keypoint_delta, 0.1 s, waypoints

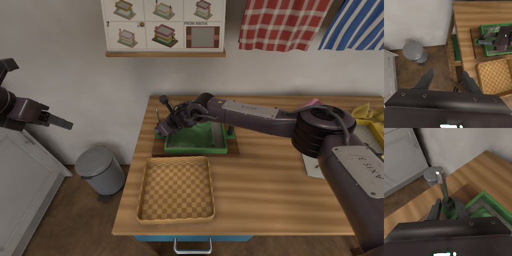R -136 527 491, -58 71 40, 57 0 82, 32. L -382 340 331, 17 89 42, 97 -8 -23, 69. Base. Head 0 47. Camera 594, 0 73 68, 100 0 0

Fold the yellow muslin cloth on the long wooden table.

R508488493502501501503501501 L500500500500500499500500500 B500500500 E501502
